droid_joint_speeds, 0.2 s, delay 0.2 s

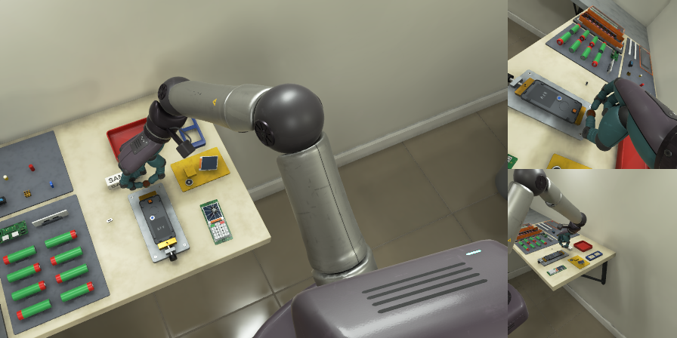R joints 3 43 8 85 -140 -57 83, 551 146 52, -14 3 -99, 19 98 0, 5, tips 18 32 107, 18 59 109, 7 45 63, -10 42 56, -22 42 51. Torso joints 648. Base. Camera -17 304 1089, 39 -31 -87, -58 -81 3

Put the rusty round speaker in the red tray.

[-0.05, 0.63, -0.21, -1.11, 0.01, -0.47, 0.19, 1.00, 0.000, 0.000, 0.000, 0.000, 0.000, 0.000, 0.000, 0.000, 0.000, 0.000, 0.000, 0.000, 0.000, 0.000, 0.000, 0.001, 0.000, 0.000, 0.00]
